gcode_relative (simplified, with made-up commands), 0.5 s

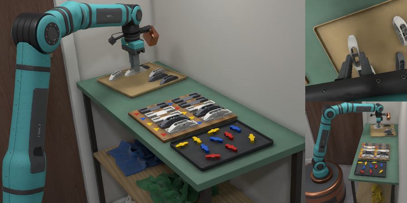R 672 459 84, 0 0 -100, -12 99 0, 20. Camera -30 -1305 761, 36 84 -40, 90 -43 -9

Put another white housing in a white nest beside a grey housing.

G91 G1 X31.7 Y-123.7 Z0.5 A-0.2 B0.4 C-1.3 S0.0
